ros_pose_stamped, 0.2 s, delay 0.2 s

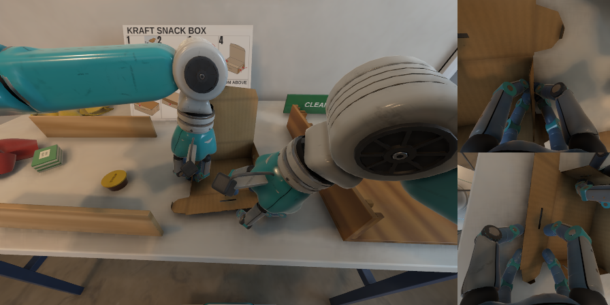R 318 -36 823, 26 36 -90, 88 -46 8, 42, tips 0 -28 124, 27 0 123, 0 27 123, -27 0 123. L 389 82 811, -2 20 -98, -76 63 14, 0, tips 0 6 122, 6 0 121, 0 -6 121, -6 0 123. Base. Head 0 40. Camera 161 0 1068, 77 0 -64, 0 -100 0
right_pose: {position: {x: 0.3185, y: -0.0357, z: 0.8230}, orientation: {x: -0.828, y: -0.512, z: -0.212, w: 0.086}}
right_gripper: {position: 0.0416}
right_thumb: {thumb_x: 0.0000, thumb_y: -0.0278, thumb_z: 0.1236}
right_index: {index_x: 0.0274, index_y: 0.0000, index_z: 0.1229}
right_middle: {middle_x: 0.0000, middle_y: 0.0272, middle_z: 0.1230}
right_ring: {ring_x: -0.0272, ring_y: 0.0000, ring_z: 0.1230}
left_pose: {position: {x: 0.3890, y: 0.0816, z: 0.8115}, orientation: {x: -0.419, y: 0.903, z: 0.094, w: 0.032}}
left_gripper: {position: 0.0000}
left_thumb: {thumb_x: 0.0000, thumb_y: 0.0055, thumb_z: 0.1220}
left_index: {index_x: 0.0065, index_y: 0.0000, index_z: 0.1207}
left_middle: {middle_x: 0.0000, middle_y: -0.0061, middle_z: 0.1207}
left_ring: {ring_x: -0.0061, ring_y: 0.0000, ring_z: 0.1227}
base: {forward: 0.0000, left: 0.0000, turn_left: 0.000}
head: {pan: -0.001, tilt: 0.700}

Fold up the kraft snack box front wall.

right_pose: {position: {x: 0.3308, y: -0.0302, z: 0.8383}, orientation: {x: -0.818, y: -0.525, z: -0.214, w: 0.092}}
right_gripper: {position: 0.0418}
right_index: {index_x: 0.0282, index_y: 0.0000, index_z: 0.1229}
right_middle: {middle_x: 0.0000, middle_y: 0.0275, middle_z: 0.1229}
right_ring: {ring_x: -0.0275, ring_y: 0.0000, ring_z: 0.1231}
left_pose: {position: {x: 0.3882, y: 0.0826, z: 0.8055}, orientation: {x: -0.418, y: 0.903, z: 0.096, w: 0.032}}
left_thumb: {thumb_x: -0.0020, thumb_y: -0.0174, thumb_z: 0.1040}
left_index: {index_x: -0.0155, index_y: 0.0060, index_z: 0.1047}
left_middle: {middle_x: -0.0040, middle_y: 0.0149, middle_z: 0.1058}
left_ring: {ring_x: 0.0209, ring_y: 0.0060, ring_z: 0.1008}
base: {forward: -0.0002, left: 0.0000, turn_left: 0.000}
